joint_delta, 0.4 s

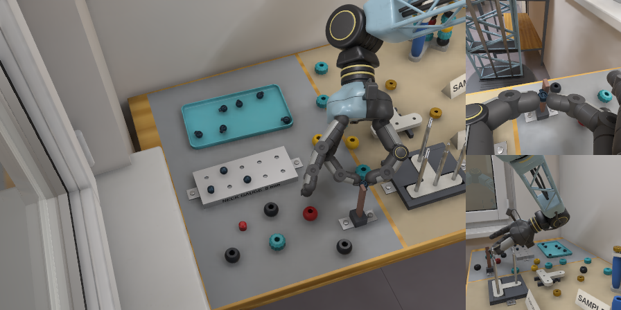R joints 25 68 55 97 -11 89 -42, 502 189 873, -87 20 -45, 21 98 4, 7, tips 0 -17 159, 30 94 176, 0 14 161, -30 94 176. Torso joints 447. Base. Camera -47 462 1715, 62 -6 -78, -19 -98 -8

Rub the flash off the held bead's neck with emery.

R496524492494483489497493t500509494i500501500m500484491r500501500 T501 B500500500
